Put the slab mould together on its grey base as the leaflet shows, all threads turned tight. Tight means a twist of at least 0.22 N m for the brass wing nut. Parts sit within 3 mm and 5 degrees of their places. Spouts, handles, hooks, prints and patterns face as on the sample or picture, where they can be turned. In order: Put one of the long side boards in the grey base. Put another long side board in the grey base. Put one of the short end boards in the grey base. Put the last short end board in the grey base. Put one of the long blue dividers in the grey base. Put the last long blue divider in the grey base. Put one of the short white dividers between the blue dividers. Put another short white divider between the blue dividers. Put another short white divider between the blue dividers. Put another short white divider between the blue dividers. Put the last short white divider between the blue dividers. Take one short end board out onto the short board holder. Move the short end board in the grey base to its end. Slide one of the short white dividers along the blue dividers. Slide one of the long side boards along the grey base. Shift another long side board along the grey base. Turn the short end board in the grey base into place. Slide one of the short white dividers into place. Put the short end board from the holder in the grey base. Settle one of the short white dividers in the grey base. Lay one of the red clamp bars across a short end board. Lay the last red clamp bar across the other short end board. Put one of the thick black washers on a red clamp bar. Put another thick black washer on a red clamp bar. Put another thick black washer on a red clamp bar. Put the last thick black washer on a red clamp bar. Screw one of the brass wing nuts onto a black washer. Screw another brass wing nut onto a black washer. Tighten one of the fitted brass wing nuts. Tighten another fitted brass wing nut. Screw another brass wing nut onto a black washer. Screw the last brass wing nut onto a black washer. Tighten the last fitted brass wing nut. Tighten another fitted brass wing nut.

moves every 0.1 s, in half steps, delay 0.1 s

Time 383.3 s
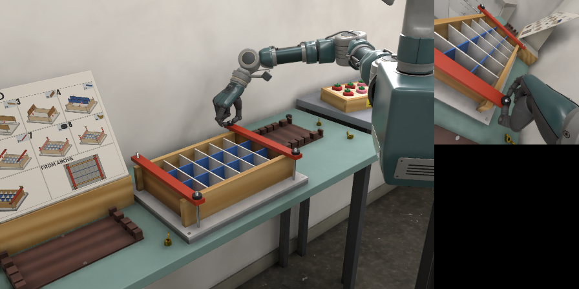C526 R506645587499600500422499438014t517527606i518565608m506545564r490542558l478542552e603586593

Rt500497500m500500506r500500504l500499503
Rm500500506r500499503l501497504
Ri500501500m500500506l500499505
R501496497r500500502
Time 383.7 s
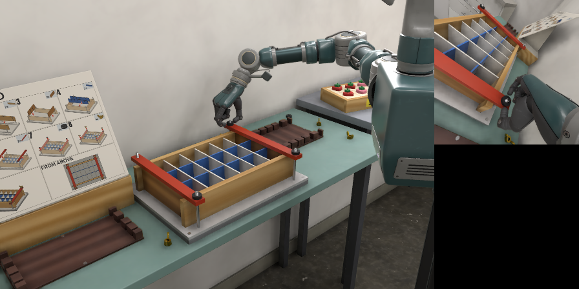C526 R506645587499600500422499438019t517523606i517570608m506544570r490541561l479539556e603586593

Rm500499503r500500502
R501494497l501500502
R501494497m500500501r500500502
R504484499
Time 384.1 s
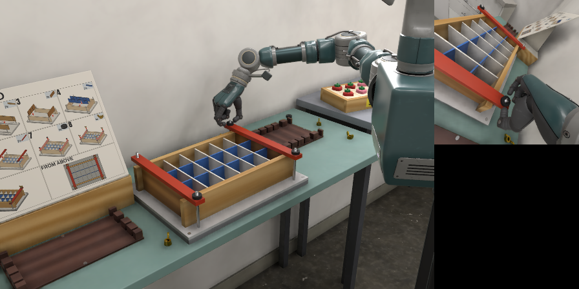C526 R506644587499600500422499438019t517523606i517570608m506543574r490541563l479539559e603586593

R504472501r500500502
R509466508500504500500
R516466518500508500500r500499501
R527474533500512500500
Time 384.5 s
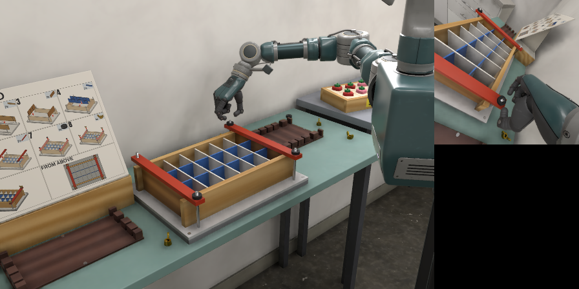C526 R507639589499600500420499439019t517523606i517570608m506544574r490541565l479539560e604585593

R538488549500518500500r500499501
R548504565500524500500
R554518573500526500500
R560524576501526502500
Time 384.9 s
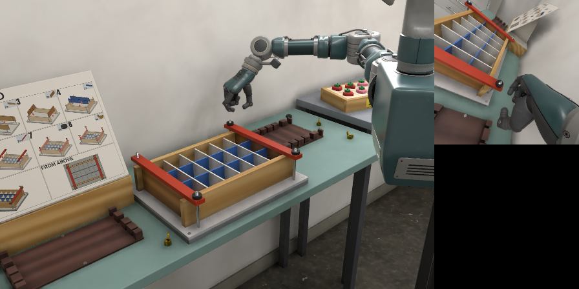C526 R515638601499600499412499452019t517523606i517570608m506544574r491540566l479539560e612585592

R560526576501526502500
R561528575502526499500
R563528574502524499500
R563530572500524500500
